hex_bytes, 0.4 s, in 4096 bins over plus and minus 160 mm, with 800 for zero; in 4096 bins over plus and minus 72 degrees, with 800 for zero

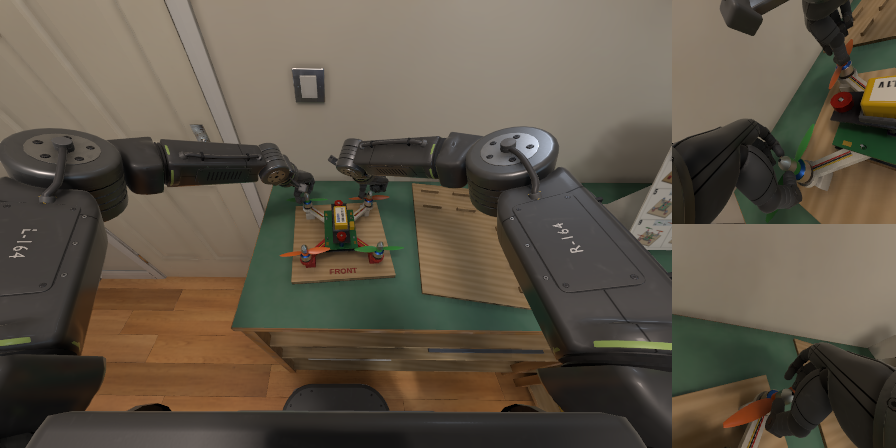R 103 472 516, 0 100 0, 74 0 68, 16, tips 14 19 90, 14 59 92, 5 37 62, -8 34 55, -18 33 50. L -92 473 501, 0 100 -1, -45 -1 -89, 12, tips 15 -22 90, 14 -57 92, 5 -36 62, -8 -34 55, -18 -33 50. Base. Head 0 50. Camera 565, 0 77 64, 100 0 0

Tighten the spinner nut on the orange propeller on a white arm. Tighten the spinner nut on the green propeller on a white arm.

79C7BF7FF7F7808787DB780582C7F580A7D37F48008008008008008008008008008127FA80D80F80379CDA9800800800800800800800800800800800800800800800800800800800800
